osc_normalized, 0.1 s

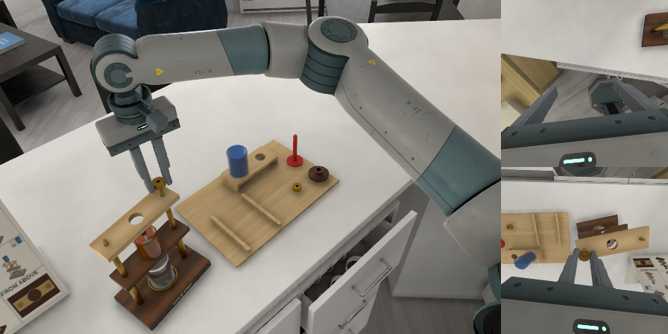R 697 -192 290, 0 0 -100, 41 91 0, 26. L 590 260 276, 0 0 -100, 0 -100 0, 128. Base. Camera 230 130 829, 43 -58 -70, -84 -54 -7

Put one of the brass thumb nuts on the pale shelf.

[-0.001, 0.000, -0.017, 0.000, 0.000, 0.000, 0.75, 0.000, 0.000, 0.000, 0.000, 0.000, 0.000, -1.00, 0.000, 0.000, 0.000]
